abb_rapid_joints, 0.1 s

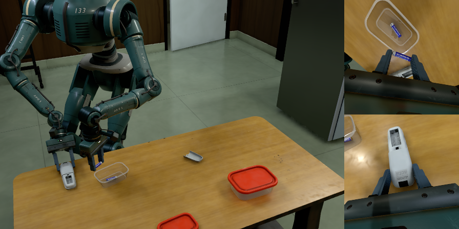R joints 62 -3 -127 67 2 -30 -82, 452 127 517, 50 50 -70, 71 -71 0, 49. L joints 26 33 -28 84 40 -94 -71, 466 298 590, -1 0 -100, 100 -1 -1, 44. Torso joints 249. Base. Camera 1299 964 1385, -80 -34 -50, -38 92 -2
T_ROB_R: MoveAbsJ [61.6,-2.9,-127.4,67.1,2.5,-30.3,-81.5], vmax, fine, tool0;
T_ROB_R: g_MoveTo 49.3;
T_ROB_L: MoveAbsJ [25.8,32.9,-28.4,84.0,40.1,-94.5,-70.6], vmax, fine, tool0;
T_ROB_L: g_MoveTo 43.5;
Set_torso [248.5];
Set_base [0.0,0.0,0.0];

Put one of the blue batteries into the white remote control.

T_ROB_R: g_MoveTo 39.0;
T_ROB_L: MoveAbsJ [30.0,24.4,-29.1,78.9,34.5,-96.4,-55.0], vmax, fine, tool0;
T_ROB_L: g_MoveTo 37.7;
